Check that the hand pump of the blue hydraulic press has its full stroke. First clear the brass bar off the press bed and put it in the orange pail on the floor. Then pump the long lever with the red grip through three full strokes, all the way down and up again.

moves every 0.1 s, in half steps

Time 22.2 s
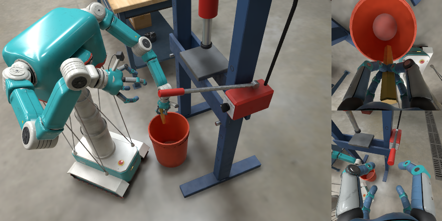C550 R463647405564564542501554416070t500458623i541500623m500541623r459500623e382667373 L473826528488599505535509407011t500509614i506500615m500484620r475500622e449723568

Lt498488491i494505497m490525483r542503460
Lt498488491i494505497m490525483r542503460
Lt498488490i494505497m490525483r542503460
Lt498488490i494505497m490525483r542503460
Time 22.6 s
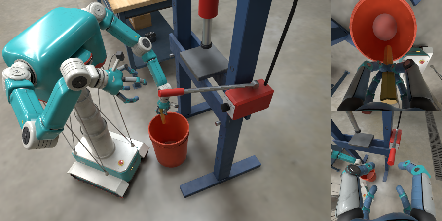C550 R463647405564564542501554416070t500458623i541500623m500541623r459500623e382667373 L473826528488599505535509407011t500509614i507500615m500484620r475500622e449723568

L500494500t498488490i494506497m490524483r542503460
Lt498488490i494506497m490524483r542503460
Lt498488490i494506497m490524483r542503460
Lt498488491i494506497m490524483r542503460
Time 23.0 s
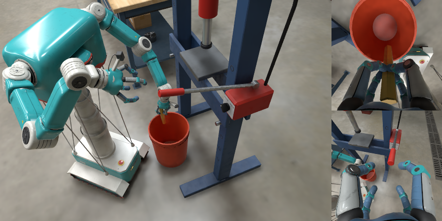C550 R463647405564564542501554416070t500458623i541500623m500541623r459500623e382667373 L473826528488599505534509407011t500508614i507500615m500484620r475500622e449723568

Lt498488491i494506497m490524483r542503460
L500494500t498488490i494506497m490524483r542503460
R496500499 L500496500t498488490i494506497m490524483r542503460
R496508499e497508497 L500504500t498488490i494506497m490524483r542503460e504508501
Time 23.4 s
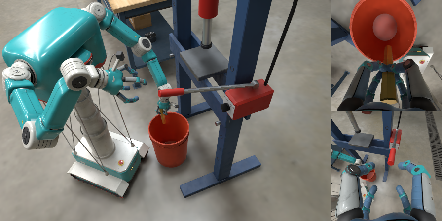C550 R463647405564564542501554416070t500458623i541500623m500541623r459500623e382667373 L473826528488599505534509407011t500508614i507500615m500484620r475500622e449723567

R498516501e493512494 L498512500t498488490i494506497m490524483r542503460e505516503
R498522501e493518494 L498518500t498488490i494506497m490524483r542503460e507524506
R498526501e495524495 L500524500t498488490i494507497m490524483r542503460e507528504
R498536500e495534495 L500532502t498488490i494507497m490524483r542503460e505536503
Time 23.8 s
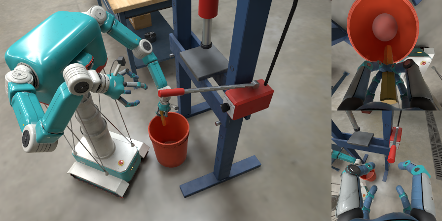C550 R463653405564564542501554416070t500458623i541500623m500541623r459500623e381671372 L472832528488599505534509407011t500508614i507500615m500484620r475500622e450728568

R498542500e494538492 L500538500t498488490i495507497m490524483r542503460e504540499
R498548501e492542492 L500544500t498488490i495507497m490524483r542503460e501544494
R496546501e496542493 L498542500t498488490i495507497m490524483r542503460e501544496
R496542499e497540495 L498538500t498488490i495507497m490524483r542503460e504540501
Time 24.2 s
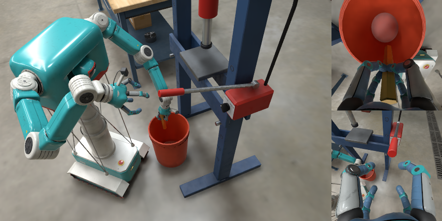C550 R464663405564564542501554416070t500458623i541500623m500541623r459500623e379680370 L472842528488599505535509407011t500508614i507500615m500484620r475500622e450737566

R498538500e499538496 L500534500t498488491i495507498m490524483r542503460e507540504
R498538501e501538496 L500534500t498488491i495507498m490524483r542503460e507540506
R498538501e501540496 L500534502t498488490i495507497m490524483r542503460e507540506
R498536501500500500500e501536496 L500532502t498488490i494507497m490524483r542503460e507538506
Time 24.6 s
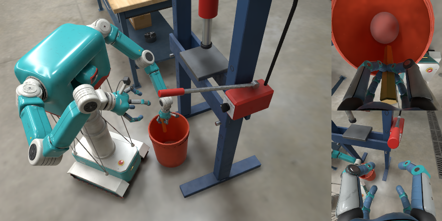C550 R464673405564564542500554416070t500458623i541500623m500541623r459500623e379689369 L472852528488599505534509407011t500508614i507500615m500484620r475500622e451746567

R498538501e499538496 L500534500t498488490i494508497m490524483r542503460e505538503
R498536501e499538496 L499534498t498488490i495508497m490524483r542503460e507538504
R498536500e501538494 L498532500t498488490i495508497m490524483r542503460e509538506
R498534500e501538496 L500530500t498488490i495508497m490524483r542503460e508538508
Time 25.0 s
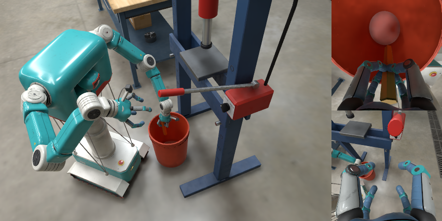C550 R464681405564564542500554416070t500458623i541500623m500541623r459500623e379697368 L472860528488599505534509407011t500508614i507500615m500484620r475500622e452755568

R498534501e503538497 L500530500t498488490i495508497m490524483r542503460e509538506
R498540501e501542494 L498536500t498488490i495508497m490524483r542503460e507540504
R498540500502500500500e501542494 L498536501t498488490i495508497m490524483r542503460e507540504
R496538499e501540494 L500534502t498488491i495508498m490524483r542503460e507540504
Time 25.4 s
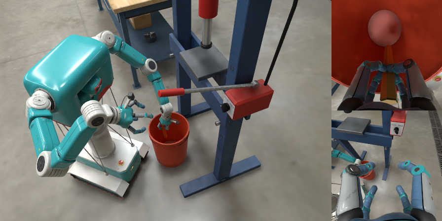C550 R464691405564564542500555416070t500458623i541500623m500541623r459500623e379706367 L472869529488599505535509407011t500508614i507500615m500484620r475500622e453764569

R496534501500500500500e501538494 L500532500t498488491i495508498m490524484r542503460e507538504
R498532501e503534495 L500528500t498488491i495508498m490524484r542503460e509536506
R498532501e503534495 L500528500t498487490i495509497m490524483r542503460e509536506
R498534500e503538495 L500530500t498487490i495509497m490524483r542503460e509538504
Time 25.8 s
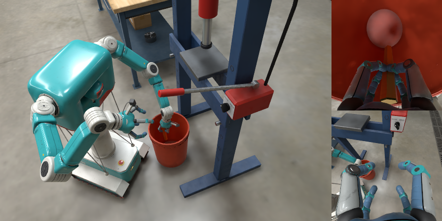C550 R464697405564564542500555416070t500458623i541500623m500541623r459500623e380714366 L472876529488599505535509407011t500509614i507500615m500484620r475500622e455772570

R498536500e503538495 L498532500t498487490i495509497m490524483r542503460e509538504
R498536501e503538495 L500530500t498487490i495509497m490524483r542503460e509538506
R498534501e503536495 L500530500t498487490i495509497m490524483r542503460e509538506
R498536501e503538495 L500532500t498487490i495509497m490524483r542503460e509540504
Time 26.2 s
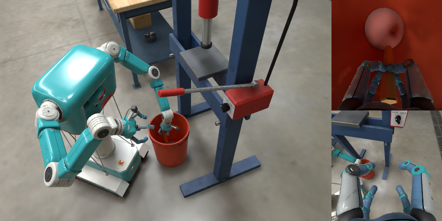C550 R464707405564564542500555416070t500458623i541500623m500541623r459500623e380722364 L472886528488599505535509407011t500508614i507500615m500484620r475500622e456780570

R498536500e504538493 L500532500t498487490i495509497m490524483r542503460e509538504
R498534500e504538493 L500532500t498487490i495509497m490524483r542503460e509538504
R498534501e504538493 L500532500t498487490i495509497m490524483r542503460e509540504
R498536501e504540493 L500532502t498487490i495509497m490524483r542503460e509540506
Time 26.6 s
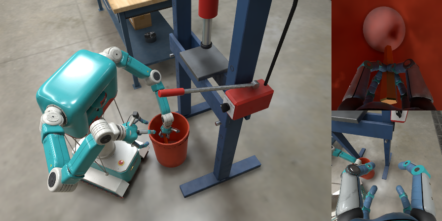C550 R464715405564564542500555416070t500458623i541500623m500541623r459500623e381731363 L472894529488599505534509407011t500508614i507500615m500484620r475500622e458789571

R498534501e504538493 L500530500t498487490i495510497m490524483r542503460e511538507
R496534499e504538493 L500530500t498487490i495510498m490524484r542503460e511538507
R498536501e504540493 L500532500t498487490i495510498m490524484r542503460e509540504
R498534501e504538493 L500530498t498487490i495510497m490524483r542503460e509540504
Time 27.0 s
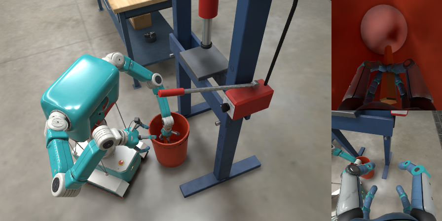C550 R464723405564565542500555416070t500458623i541500623m500541623r459500623e381739361 L472902529488599505534509407011t500508614i507500615m500484620r475500622e460798572

R496532501e504538493 L502530500t498487490i495510497m490524483r542503460e511540507
R496532501e504538493 L502528500t498487490i495510497m490524483r542503460e512540509
R498528501e508534494 L502524499t498487490i495510498m490524484r542503460e514538511
R498520501e508528494 L502518499t498487490i495510498m490524484r542503460e514532511
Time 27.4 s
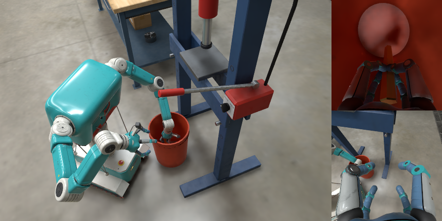C550 R464731405564564542500555416070t500458623i541500623m500541623r459500623e382747360 L472910528488599505534509407011t500508614i507500615m500484620r475500622e462806574

R496512501e503520495 L502510499t498487490i495510497m490524483r542503460e508522508
L502502499t498487490i495510497m490524484r542503460e502514500
R496498501499500498500 Lt498487490i495511497m490524484r542503460e500504498
L500496502500500500500t498487490i495511497m490524483r542503460
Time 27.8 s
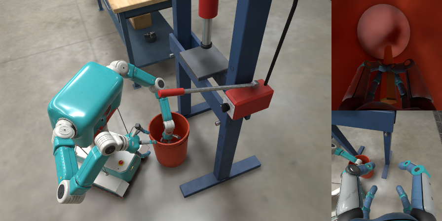C550 R463733405564564542500554416070t500458623i541500623m500541623r459500623e383749359 L473912528488599505534509407011t500508614i507500615m500484620r475500622e463810575

Lt498487490i495511497m490524483r542503460
Lt498487490i495511497m490524484r542503460
Lt498487490i495511498m490524484r542503460
L498498500t498487490i495511498m490524484r542503460
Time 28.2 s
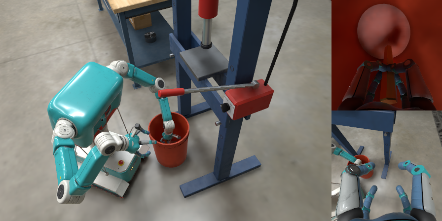C550 R463733405565564542501554416070t500458623i541500623m500541623r459500623e383749359 L473912528488599505534509407011t500508614i507500615m500484620r475500622e463809575

L493508503501500502500t498487490i495511497m490524484r542503460
L486524505503500505500t498487490i495511497m490524484r542503460
L482544506504500509500t498487490i495511497m490524484r542503460
L480556506504500511500t498487490i495511497m490524484r542503460
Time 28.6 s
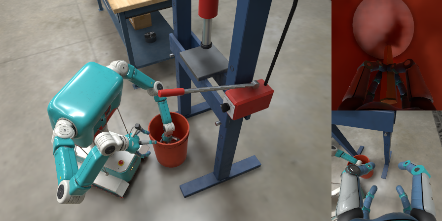C550 R463733405564564542501554416070t500458623i541500623m500541623r459500623e383750359 L470921529483598507534513407011t500508614i507500615m500484620r475500622e460813571

L482552506504500507500t498487490i495511497m490524484r542503460
L486542505503500505500t498487490i495511497m490524484r542503460
L493528503t498487490i495511497m490524484r542503460
L498516500t498491494i498511499m489521486r541503463
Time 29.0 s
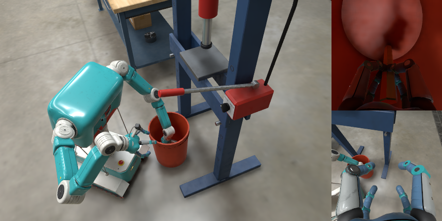C550 R463733405564564542501554416070t500458623i541500623m500541623r459500623e383750359 L468930530480598509533515407011t500508614i507500615m500484620r475500622e454819560

L500504500t498493496i501512501m489518489r539503467
L500500500t499496497i501505501m494512493r529502481
Lt500499499i499502500m498503499r508501497
Lt500501500i499500499m500499500r499500500
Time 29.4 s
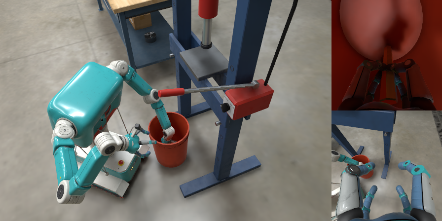C550 R463733405565564542501554416070t500458623i541500623m500541623r459500623e383750359 L468931530480598509533515407013t500509614i508500616m500482620r474500622e453819558

Lt500502500i501500499m500499500r498500500
Lt500503501i503500500m500498500r498500500
hold
hold
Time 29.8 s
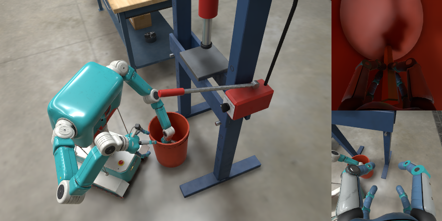C550 R463733405564564542501554416070t500458623i541500623m500541623r459500623e383750359 L468931530480598509533515407018t500512615i510500616m500480620r471500622e453819558

L500498500
Lt500506502i508500502m500494501r497500500
Lt500512505i514500505m500491502r495500501
Lt500514506i516500505m500491502r495500501
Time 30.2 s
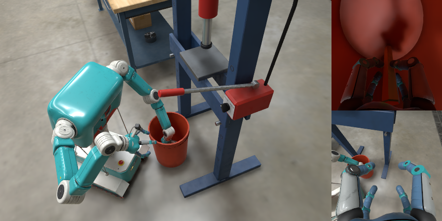C550 R463733405564564542501554416070t500458623i541500623m500541623r459500623e383750359 L468931530480598509533515407032t500520619i520500619m500474622r468500623e453819558

Lt500512505i513500504m500493502r498500501
Lt500508503r501500500
Li505500502r502500500
Lt500508501i508500501m500493500r496500500
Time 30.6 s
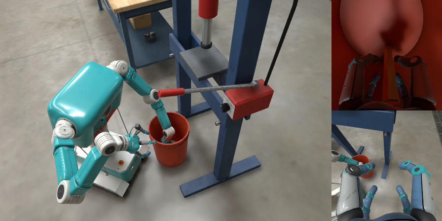C550 R463733405565564542501554416070t500458623i541500623m500541623r459500623e383750359 L468931530481598509533515407048t500531623i530500623m500469623r467500623e453819558

Lt500509501i510500501m500491500r493500500
Lt500508500
hold
hold
hold
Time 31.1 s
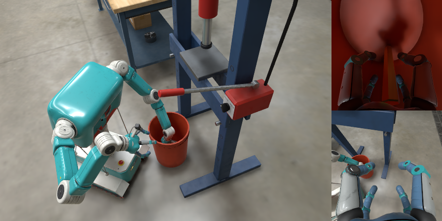C550 R463733405565564542501554416070t500458623i541500623m500541623r459500623e383750359 L468931530481598509533515407065t500540623i539500623m500461623r461500623e453819558

L500492500
L502476500
L502456500
L502434500
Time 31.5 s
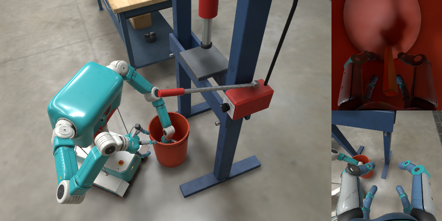C550 R463733405565564542501554416070t500458623i541500623m500541623r459500623e383750359 L468926530481598509534515407065t500540623i539500623m500461623r461500623e456817564

L500426500500502500500
L500438500
L500458500500500500500
L500478500
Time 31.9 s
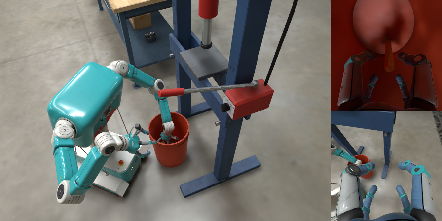C550 R463733405565564542501554416070t500458623i541500623m500541623r459500623e383750359 L468915530481598509533515407065t500540623i539500623m500461623r461500623e462811573

hold
hold
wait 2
R498496501 L500496500
R498490501 L500490500
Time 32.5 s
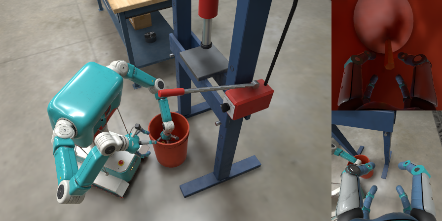C550 R463733405564564542501554416070t500458623i541500623m500541623r459500623e383750359 L468913530480598509533516407065t500540623i539500623m500461623r461500623e462810574

R498480501e496480501 L502482499e496486499
R496470501e491468502 L502472499e493476494
R494460501e489460504 L502464499e491466494
R498458501e492458506 L500460500500500500500e493462496
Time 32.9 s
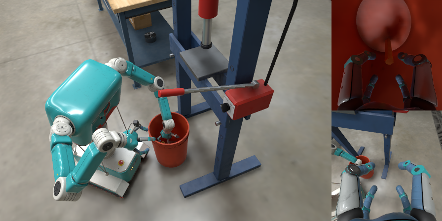C550 R463726405565564542501554416070t500458623i541500623m500541623r459500623e381743360 L469907530481598509533515407065t500540623i539500623m500461623r461500623e462805574

R500452502e494454507 L500452500e494456501
R498446501e494452507 L500446502e495452503
R498448500e494452507 L500448500e494452501
R498456501e492456506 L500456500e493456496
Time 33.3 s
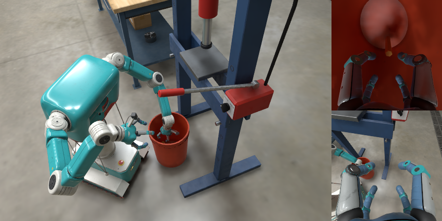C550 R462716405564564542501554416070t500458623i541500623m500541623r459500623e380733361 L469896530481598509533515407065t500540623i539500623m500461623r461500623e461795574

R500462500e491460504 L498462500e491462494
R498460500e493460504 L498460500e491462496
R498460501e493462504 L498460500e491460496
R498458501e495458505 L500456500e493458496
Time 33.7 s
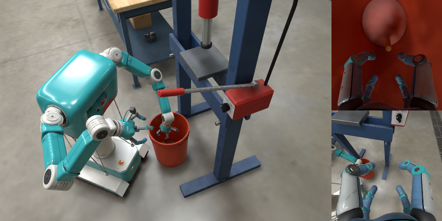C550 R462708406565564542501554416070t500458623i541500623m500541623r459500623e379724363 L469889530481598509533515407065t500540623i539500623m500461623r461500623e459787573

R500458500e495458505 L500458500e493458496
R498458500e495460505 L500460502e493460496
R498460501e495462505 L498462501e493460496
R498460501e495462505 L496460499e493460496
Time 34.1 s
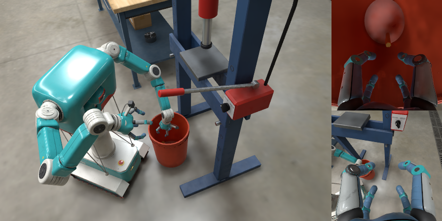C550 R462699406564564542501554416070t500458623i541500623m500541623r459500623e378715364 L469880530481598509533515407065t500540623i539500623m500461623r461500623e458778572

R500460500e493460504 L498458500e493460496
R500460500e493460504 L500460502e491460496
R498460501e495460505 L500460502e491460494
R498456501e495458505 L498456500e493458496
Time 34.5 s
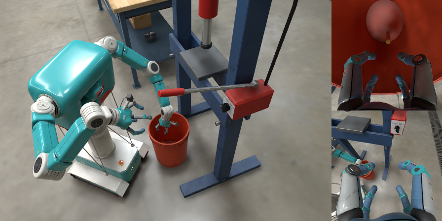C550 R463691405564564542501554416070t500458623i541500623m500541623r459500623e377706365 L469871530481598509533515407065t500540623i539500623m500461623r461500623e456769571

R498456500e495458505 L498456500e493458496
R500460500e495460503 L498460500e491460494
R500460500e495458503 L498460500e493460494
R498460501e495460503 L498460501e493460494
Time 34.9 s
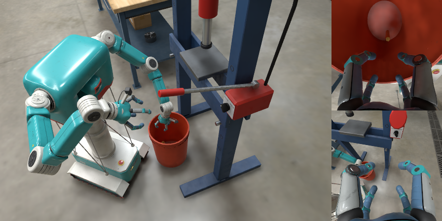C550 R463682405564564542501554416070t500458623i541500623m500541623r459500623e376696366 L469863530481598509533515407065t500540623i539500623m500461623r461500623e455761570

R498456501e495458503 L498456501e495458497
R498456500e495458503 L498456501e495458497
R500456500e497456503 L498456500e495458495
R500458502e497458503 L498458500e495460495
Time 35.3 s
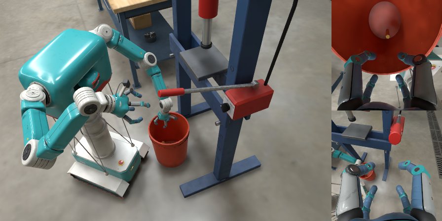C550 R463673405565564542501554416070t500458623i541500623m500541623r459500623e375687367 L468854530481598509533515407065t500540623i539500623m500461623r461500623e454751569

R498460501e497460503 L500460502e495460495
R498460500e495460503 L500458502e495460495
R498458500e497458503 L498458501e495460495
R500460500e495460503 L496462499e494460492
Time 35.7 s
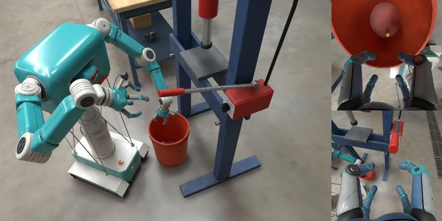C550 R463665405564564542501554416070t500458623i541500623m500541623r459500623e374678367 L468846530481598509533515407065t500540623i539500623m500461623r461500623e453742568

R500470502e494464501 L496470501e489466485
R498478501e494474501 L498478501e491474488
R498486500e498486500 L500486502e496486493
Re500496500 Le500496498
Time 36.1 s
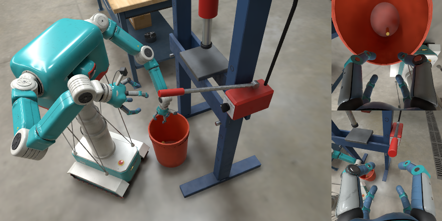C550 R463662405565564542501554416070t500458623i541500623m500541623r459500623e373672367 L468842530481598509533515407065t500540623i539500623m500461623r461500623e451737566

L500496500
R498496501
hold
hold
R511498507 L500480498499502498500
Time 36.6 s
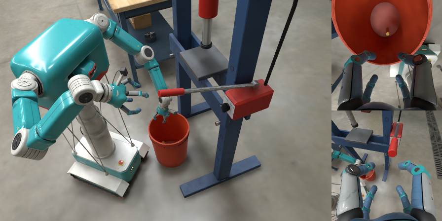C550 R463662405565564542501554416070t500458623i541500623m500541623r459500623e373672367 L468842530481598509533515407065t500540623i539500623m500461623r461500623e451737566

R526500512 L499460494496504493500
R546504521 L500438492495506488500
R560504526 L498422489491508486500
R567508530500500500500 L499408487490508483500
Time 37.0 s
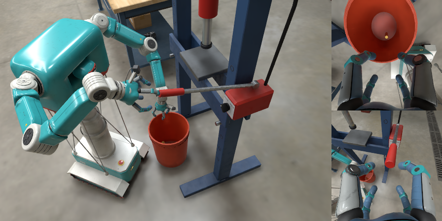C550 R475664410564564542501554416070t500458623i541500623m500541623r459500623e381672372 L468828528490599505529507405065t500540623i539500623m500461623r461500623e457729576

R569510531t500504500i496500500m500496500r504500500 L497404487490510481500
R561514527500500500500t500512500i488500500m500488500r512500500 L497406487490510481500
R553514521t500512500i488500500m500488500r512500500 L496416489492508484500
R541510518t500504500i493500499m500493499r507500499 L498434491493506488500
